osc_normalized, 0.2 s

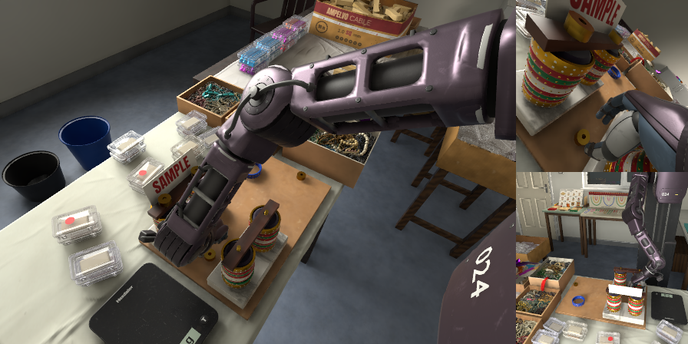R 440 -159 82, 0 0 -100, 13 -99 0, 38, tips 13 14 105, 20 64 106, 5 64 105, -9 34 55, -18 33 50. Base. Camera 222 107 693, 26 -63 -73, -89 -46 8

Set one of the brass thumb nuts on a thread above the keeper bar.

[-0.015, -0.035, -0.096, -0.007, 0.005, -0.051, 0.06, 0.000, 0.000, 0.000, 0.000, 0.000, 0.000, 0.000, 0.000, 0.000, 0.000, 0.000, 0.000, 0.000, 0.000, 0.000, 0.000, 0.000, 0.000]
